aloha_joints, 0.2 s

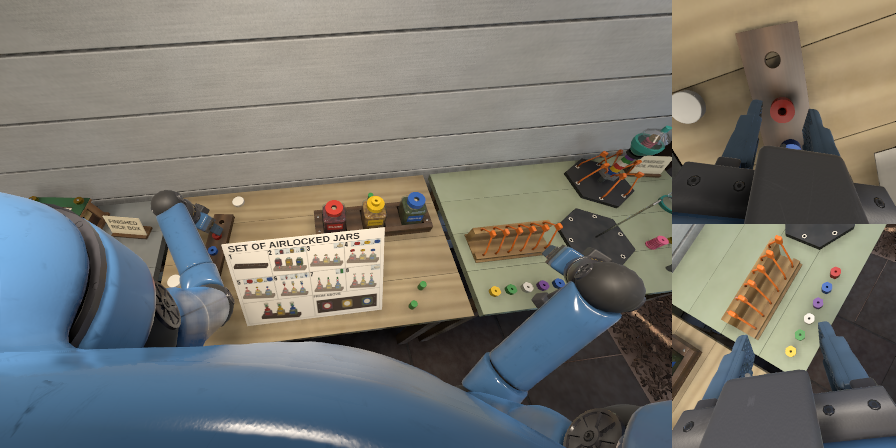R joints 30 -1 138 0 -94 1, 447 -428 317, 58 -34 -74, -52 -86 -1, 68. L joints 47 15 80 11 -87 -55, 441 535 77, 24 -3 -97, -14 -99 0, 44. Torso joints 828. Base. Camera 95 16 887, 49 12 -86, 24 -97 0
[0.815, 0.261, 1.404, 0.197, -1.523, -0.955, 0.46, 0.525, -0.022, 2.403, -0.001, -1.649, 0.021, 0.72, 0.828, 0.000, 0.000, 0.000]

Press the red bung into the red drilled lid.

[0.810, 0.266, 1.339, 0.191, -1.468, -0.952, 0.46, 0.526, -0.022, 2.403, -0.001, -1.649, 0.021, 0.73, 0.828, 0.000, 0.000, 0.000]
